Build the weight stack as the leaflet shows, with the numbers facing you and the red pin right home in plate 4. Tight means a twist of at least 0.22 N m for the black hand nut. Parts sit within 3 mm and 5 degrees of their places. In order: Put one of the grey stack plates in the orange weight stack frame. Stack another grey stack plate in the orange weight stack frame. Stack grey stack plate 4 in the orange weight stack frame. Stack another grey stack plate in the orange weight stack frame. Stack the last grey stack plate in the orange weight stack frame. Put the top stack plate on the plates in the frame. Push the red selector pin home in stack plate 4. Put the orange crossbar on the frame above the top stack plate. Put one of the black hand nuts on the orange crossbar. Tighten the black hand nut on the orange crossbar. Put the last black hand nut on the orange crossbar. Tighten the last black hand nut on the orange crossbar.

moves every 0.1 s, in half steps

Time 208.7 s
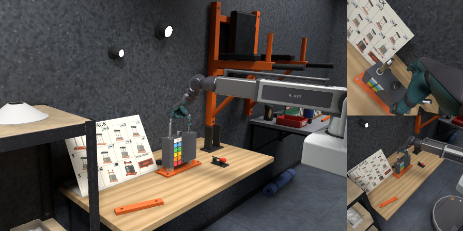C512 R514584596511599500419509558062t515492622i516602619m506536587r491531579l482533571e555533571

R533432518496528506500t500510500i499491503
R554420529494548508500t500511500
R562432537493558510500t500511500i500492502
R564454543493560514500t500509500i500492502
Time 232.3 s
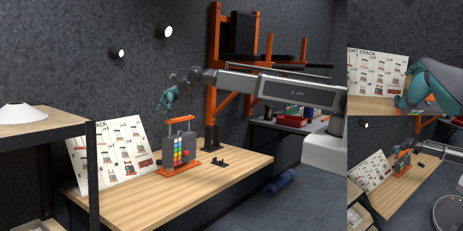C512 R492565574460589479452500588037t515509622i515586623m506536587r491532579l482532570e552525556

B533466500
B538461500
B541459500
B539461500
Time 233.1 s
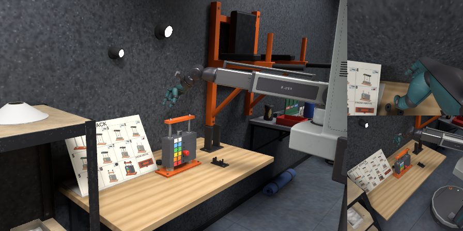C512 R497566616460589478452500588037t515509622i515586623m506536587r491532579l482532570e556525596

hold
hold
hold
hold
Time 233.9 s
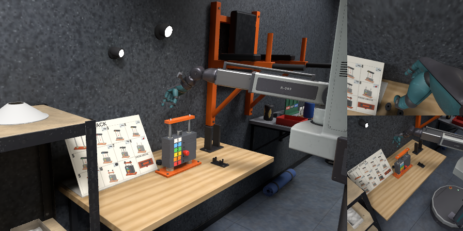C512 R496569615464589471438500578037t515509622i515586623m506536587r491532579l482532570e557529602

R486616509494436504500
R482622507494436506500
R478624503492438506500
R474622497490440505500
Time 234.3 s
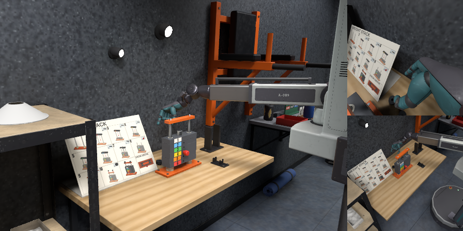C512 R493592615477587456411500546037t515509622i515586623m506536587r491532579l482532570e552552619

R471622484490438503500
R472620469490436503500
R480612467490446503500
R488606471492460500500
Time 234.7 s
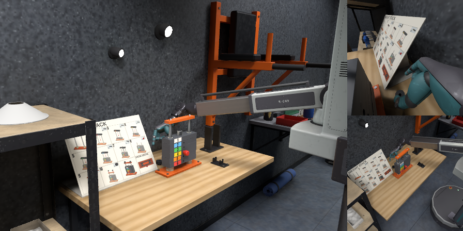C512 R488618610498583445400500503037t515509622i515586623m506536587r491532579l482532570e537576630

R495584482496478500500
R500558494498492500500
R502528500500498500500
hold
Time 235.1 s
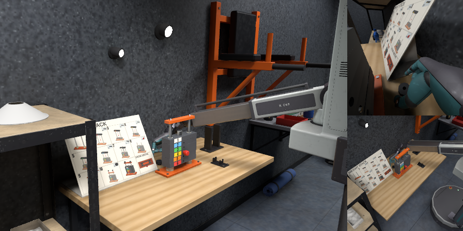C512 R487634607506582443401499489037t515509622i515586623m506536587r491532579l482532570e533589631

R500500500
hold
hold
hold
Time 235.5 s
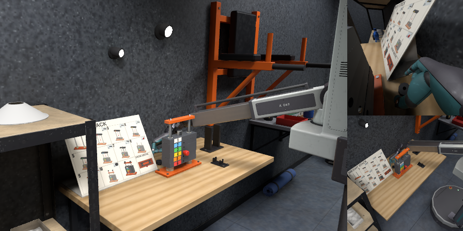C512 R487634607506582443401499489037t515509622i515586623m506536587r491532579l482532570e533589631

R500508506t501503500i500496500
R500518508500500498500t501504500i500494500
R500528506t500504500
R500530504i500494500
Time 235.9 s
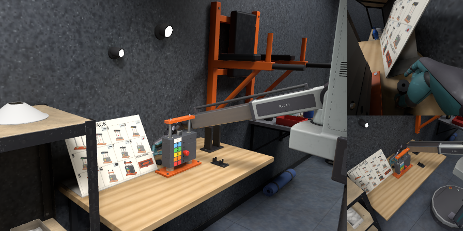C512 R487639608507582443401500489031t515512622i515580623m506536587r491532579l482532570e532592631

R500522502500502500500i500493500
R500512502t500502500
R500506502t500503500i499495500
Rt500504500
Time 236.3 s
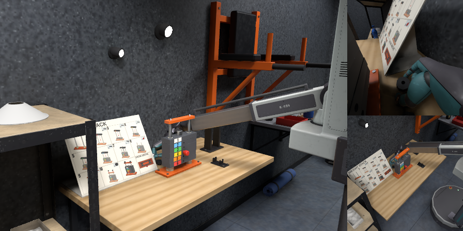C512 R487642608506582443401500489025t515515622i515573623m506536587r491532579l482532570e532595632

Rt500504500i500496500
Rt500504500i500496500
Rt500503500i500496500
Rt500505500i500496500
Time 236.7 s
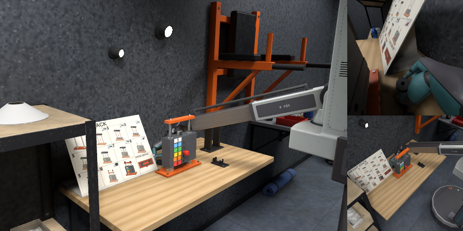C512 R487642608506582443401500489019t515518622i515570623m506536587r491532579l482532570e532595632

Rt500501500i500499500
Rt500507498i501494499m500500499r500499498
Rt501512497i502488498m500498496r500499496l501499497
Rt501516496i502484497l502499496
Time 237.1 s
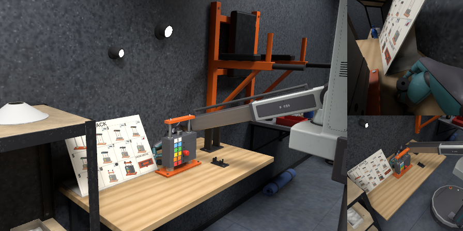C512 R487642608506582443401500489016t515520622i515568623m506535585r491531577l482532568e532595632

Rm500498496r500499496
Rt501516496i502485497m500498496r500499496l502500496
Rm500498496r500499496l501499496
Rm500499496r500499496l501499496
Ri502485497m500499496r500499496l501499496
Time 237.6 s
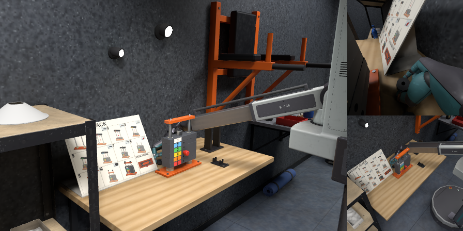C512 R487642608506582443401500489014t515521622i515568623m507533580r491530572l484530563e532595632

R502496500m500499496r500499496
R502492500m500499496r500499496l500500498
R500488502m500499496r500499496l500500498
R500484502
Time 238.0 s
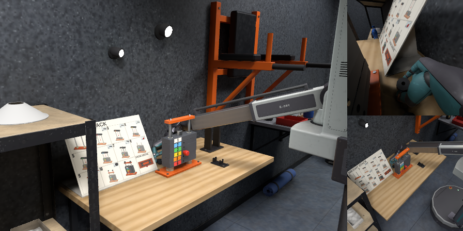C512 R487640608506582443401500489014t515521622i515568623m507532575r492528569l483530559e532594631

R502474502t502515497m500500497r500500496l500501499
R506458502500498500500
R512432501500496500500
R518408501500494500500t502516496m500500497r500500497l501500500
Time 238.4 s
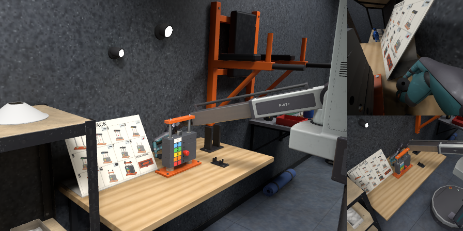C512 R488631608507582443401500488014t515521622i515567623m507532572r492528566l483531557e533585631

R520392499500492500500
R518388495498490500500
R514386491498486500500
R511384489498484500500
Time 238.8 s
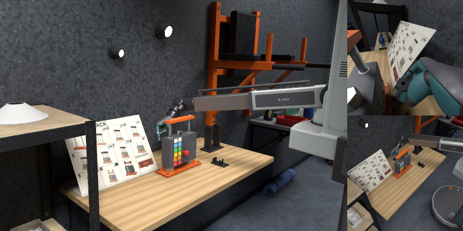C512 R492607606511582444402500481014t515521622i515568623m507532570r492528565l483531556e535564631

R507386484498482500500
R505386478500478500500
R504390470500474500500
R506392462498472500500
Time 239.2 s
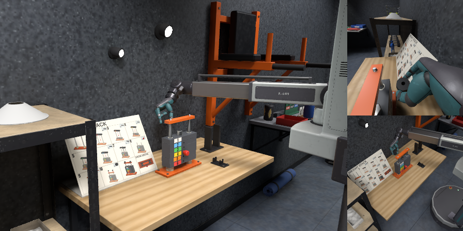C512 R494586602518582446405500468014t515521622i515568623m507532570r492528565l483531556e531543629

R515404445498466500500
R524422433498460500500
R528446430498462500500
R529472438498468500500
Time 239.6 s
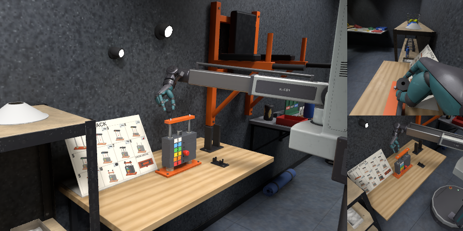C512 R499566588533582454419500442014t515521622i515568623m507532570r492528565l483531556e526528620

R520488461498478500500
R511498483
R504502498498496498500
hold
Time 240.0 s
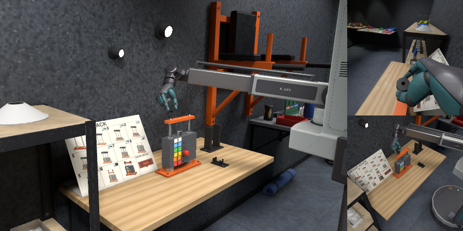C512 R502564582538582457425499434014t515521622i515568623m507532570r492528565l483531556e525527616

R500500504500500500500
hold
hold
hold
